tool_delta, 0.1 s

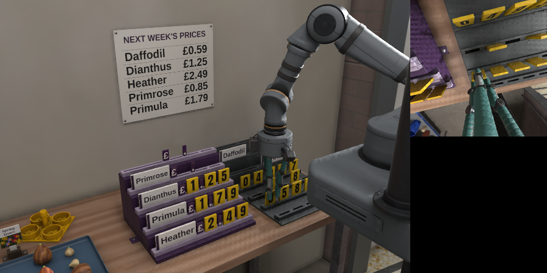R 191 570 996, 0 100 0, 48 0 88, 22. Base. Camera 623, -1 36 93, 100 2 0

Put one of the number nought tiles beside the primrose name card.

R500500500500500500478 B500500500
